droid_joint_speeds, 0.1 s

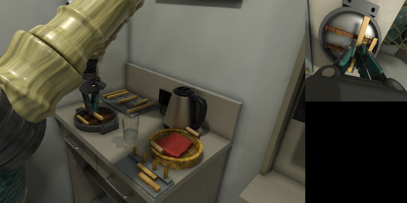R joints 128 7 47 117 116 45 8, 568 82 75, 1 -1 -100, -97 24 -1, 12. Torso joints 549. Base. Camera -60 -589 528, 79 45 -42, 51 -86 5

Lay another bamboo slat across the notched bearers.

[0.03, -0.05, -0.01, 0.03, -0.02, -0.04, 0.12, 1.00, 0.001, 0.000, 0.000, 0.00]
